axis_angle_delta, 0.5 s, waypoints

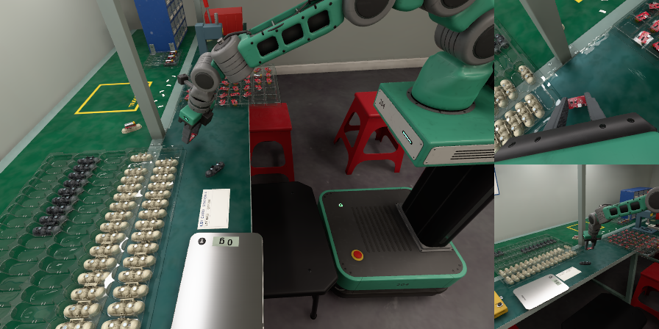R 782 -46 41, 39 -21 -89, -48 -88 0, 38. Camera 574 621 546, 3 -72 -70, -100 1 -5

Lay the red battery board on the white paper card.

position: -4.6 10.5 3.5; rotation: 0.00 0.01 1.00 18.0; gripper: 3.3
